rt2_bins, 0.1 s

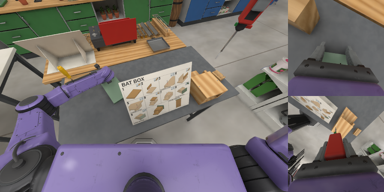R 504 -347 525, -3 -4 -100, 92 -40 -1, 46. L 619 302 25, 47 35 -81, 61 -80 0, 66. Base. Head 0 60. Camera 117 -1 636, 50 0 -87, 0 -100 0

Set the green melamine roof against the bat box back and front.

0 128 128 128 128 128 128 158 130 130 140 128 128 128 76 128 128 128 128 128
